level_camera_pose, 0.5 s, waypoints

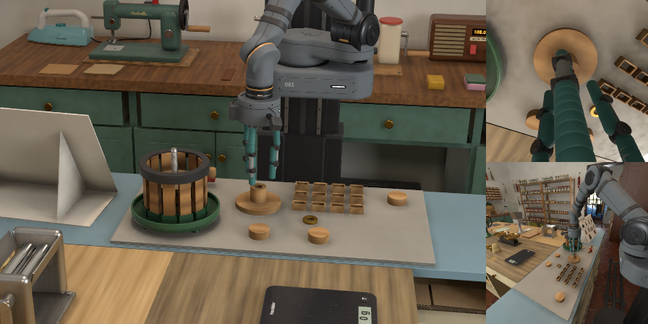R 42 801 1788, 0 100 0, 38 0 92, 55. Camera 894, 0 40 92, 100 -1 0
R510700697500600500538500592055

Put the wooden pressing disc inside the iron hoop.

R511706697500600500538500592055
